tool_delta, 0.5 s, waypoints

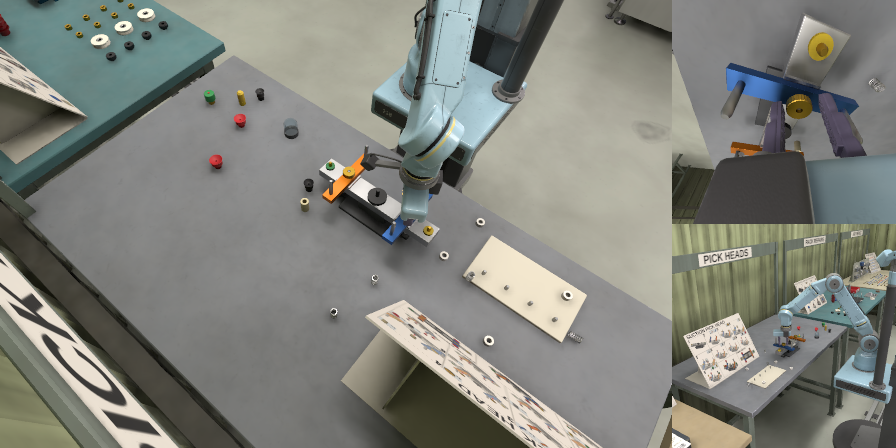R 151 684 449, -1 100 1, -15 1 -99, 35. Base. Camera 775, 1 86 50, 100 -1 0

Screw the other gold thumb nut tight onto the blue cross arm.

R494506501500501436465
